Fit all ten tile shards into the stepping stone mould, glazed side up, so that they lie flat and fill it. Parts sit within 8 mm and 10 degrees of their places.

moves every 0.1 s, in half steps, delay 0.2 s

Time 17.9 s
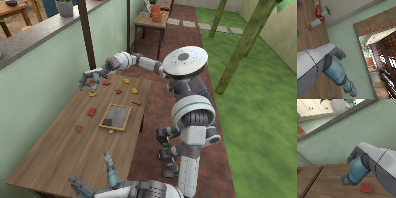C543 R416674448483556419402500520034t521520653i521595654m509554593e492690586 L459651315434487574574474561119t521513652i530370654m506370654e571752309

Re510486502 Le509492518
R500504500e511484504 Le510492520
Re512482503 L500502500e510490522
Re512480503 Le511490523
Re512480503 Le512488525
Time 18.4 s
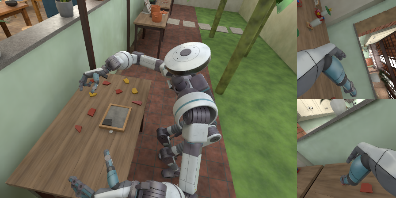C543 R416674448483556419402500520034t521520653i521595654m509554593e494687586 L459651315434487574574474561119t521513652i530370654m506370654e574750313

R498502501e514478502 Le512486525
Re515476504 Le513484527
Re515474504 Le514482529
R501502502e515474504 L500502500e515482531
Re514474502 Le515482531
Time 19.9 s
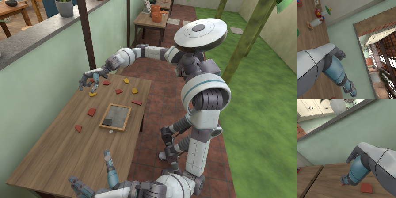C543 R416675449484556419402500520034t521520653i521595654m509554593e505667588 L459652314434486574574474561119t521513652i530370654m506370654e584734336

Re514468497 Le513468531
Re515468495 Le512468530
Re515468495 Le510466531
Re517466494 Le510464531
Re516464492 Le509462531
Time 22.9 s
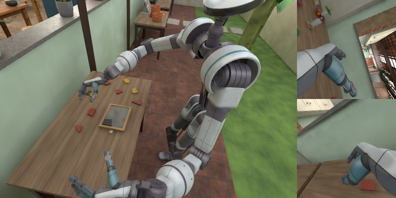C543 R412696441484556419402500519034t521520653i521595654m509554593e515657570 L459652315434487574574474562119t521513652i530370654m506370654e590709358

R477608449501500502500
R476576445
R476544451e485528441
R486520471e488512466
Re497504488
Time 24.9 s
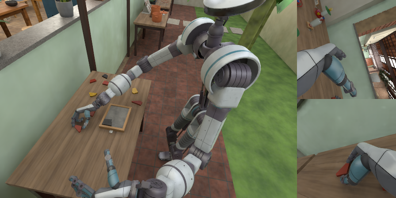C543 R399734420485556418402500517034t522520653i522595654m509554593e510675539 L459651315434487574574474562119t521513652i530370654m506370654e590709358

Rt499502500i499499500
R501500502497502499500t499505500i500496500
R501498502496502500500
R501498502500500500500t499505500i500496500
R500496500504500500500t500504500i500496500
R498498501t500504500i501496500
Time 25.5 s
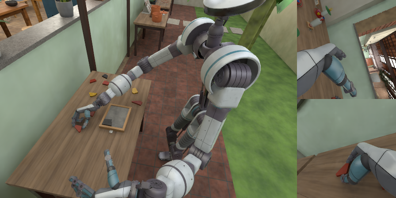C543 R399734420485554417402500518028t522525653i522592654m509554593e511676539 L459651315434487574574474562119t521513652i530370654m506370654e590709358

R500500500497500499500t500501500i500499500
R500500500t500504499i500496499m500500498
Rt501508498i501492499m500499496
Rt501509498
Rt501509499i501491499m500500496
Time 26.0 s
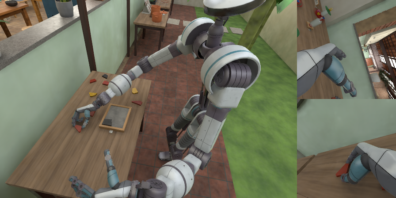C543 R399733420485555418402501518025t521527653i522590654m509554591e511676539 L459651315434487574574474562119t521513652i530370654m506370654e590709358

R500498500m500500496
R500482500m500500496
R507464501500502500500m500500496
R533450504500510500500e528512531
R568448512502520499500i501492499m500500496e560538537
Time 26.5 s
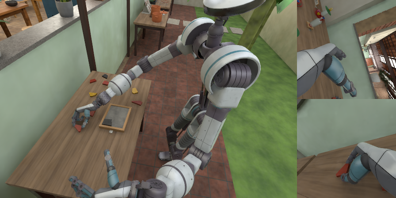C543 R399730420485554418402500519024t521527653i522590655m509554585e511675541 L459651315434487574574474562119t521513652i530370654m506370654e590709358

R599456516500530500500m500500496e591562536
R618462518501538502500e610574520
R628480520500542500500t501508499m500501498e623582501
R629486520500546500500m500502499e624582485
R631496519500546500500e622576472
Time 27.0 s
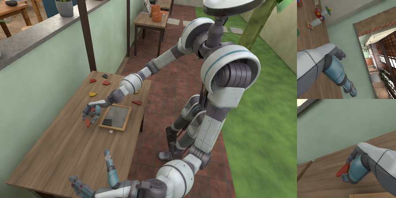C543 R423719425463555425410501544025t521527653i522590655m509554580e533689547 L459651315434487574574474562119t521513652i530370654m506370654e590709358

R631500519501546502500e618568463
R624502518501542502500e610556462
R619512516500536500500e601544465
R593520513500526500500e580530477
R563524507500516500500
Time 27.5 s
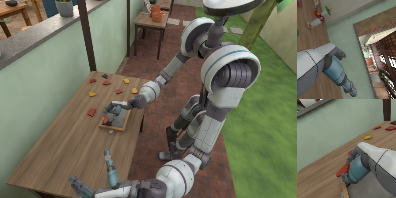C543 R454719431439555443433501574025t521527653i522590655m509556579e562705540 L459651315434487574574474562119t521513652i530370654m506370654e590709358

R530520503
hold
R500502500
hold
hold
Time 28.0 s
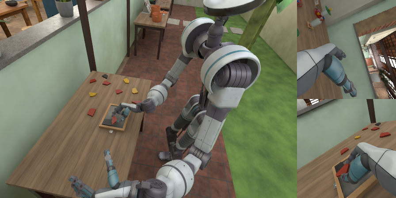C543 R462722433435555448438501578025t521527653i522590655m509556579e570707538 L459651315434487574574474562119t521513652i530370654m506370654e590709358

hold
R500502500497500504500
R500506500495498507500
R500512500
R500514500
R500516500
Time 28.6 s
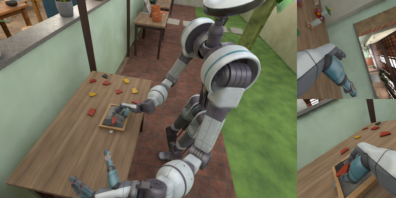C543 R462723432434552446437501578025t521527653i522590655m509556579e571707539 L459651315434487574574474562119t521513652i530370654m506370654e590709358

R500516500
R500514500
R500510500e496500502
R497508499e493500499
R494504496e494500496
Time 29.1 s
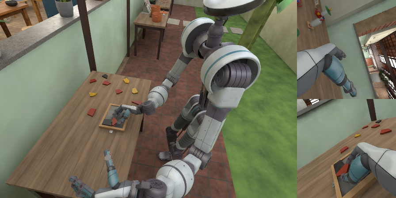C543 R462727432434552446437501578025t521527653i522590655m509556579e572707539 L459651315434487574574474562119t521513652i530370654m506370654e590709358

Re497500495
L500500500
hold
hold
R502500499502500499500t501506499i501494499
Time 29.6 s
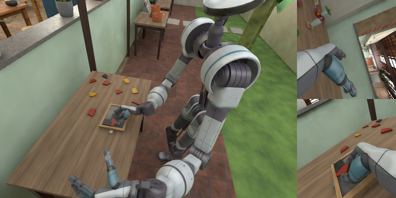C543 R461728432434552446437501578025t521527653i522590655m509556579e571707539 L459651315434487574574474562119t521513652i530370654m506370654e590709358

R501500497501500497500t500502500i500498500
R501498497t500499500i500501500
R500496500498500501500
R501490502499500503500t500499500i500501500
R500482500t500499500
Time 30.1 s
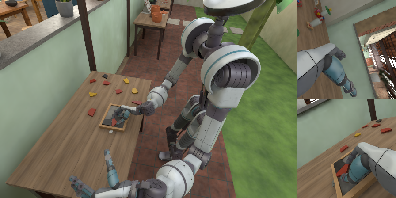C543 R461728431434552446437501578028t521526654i522592655m509556579e571707538 L459651315434487574574474562119t521513652i530370654m506370654e590709358

R500470500t500497500i499503500
R499464498t500495500i499504500m500499505e489498501
R500474500i500503500m500498509e490498503
Rm500498509e496498500
R500500500m500500507
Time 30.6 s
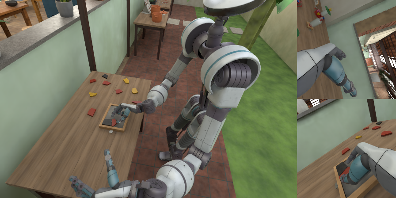C543 R461721432434552446437501578033t521521654i521595655m509554584e570707539 L459651315434487574574474562119t521513652i530370654m506370654e590709358

Rm500501505
R501498502
R495478513503498496500t500496500i500504500
R488458530504496494500t500492500i500508500m500500501e478484533
R475460568507492492500t501492500i500508500e471466568
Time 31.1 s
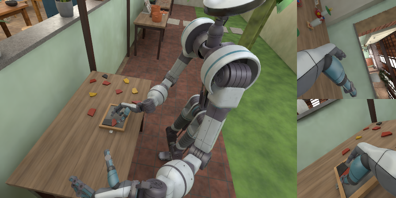C543 R461719432434553446437501578035t521520654i522596655m509555592e569707540 L459651315434487574574474562119t521513652i530370654m506370654e590709358

R465480602512490488500e470448599
R458492620515488484500t500497500e471434614
R457494623515486484500e470424617
R457496623516486483500e471414614
R458496620518486482500e470408608
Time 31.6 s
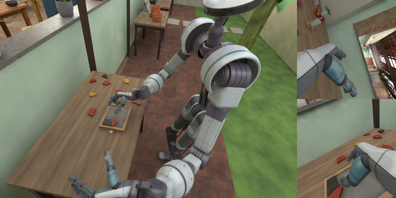C543 R453714457446565447430501572047t521511654i522604655m509554593e562693563 L459651315434487574574474562119t521513652i530370654m506370654e590709358

R456492621521484483500e471400601
R459498622522484481500e474400593
R456494621521484483500e476398583
R457494618523484482500e479400572
R457496618523482484500e483406562
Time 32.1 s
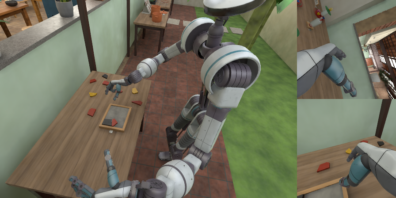C543 R443715488464581453421500561048t521511654i522604655m509554593e555668588 L459651315434487574574474562119t521513652i530370654m506370654e590709358

R457496618523482484500e485412552
R460500619525482483500e488422544
R457492618524484486500e488428535
R459496618525484488500
R459498618523484489500
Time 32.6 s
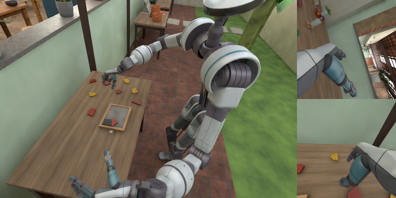C543 R433715519482593468412500548048t521511654i522604655m509554593e552647601 L459651315434487574574474562119t521513652i530370654m506370654e590709358

R461500617523484489500
R459498618524486490500
R459498618523486493500
R460502615522488494500e489472505
R464522609519488493500
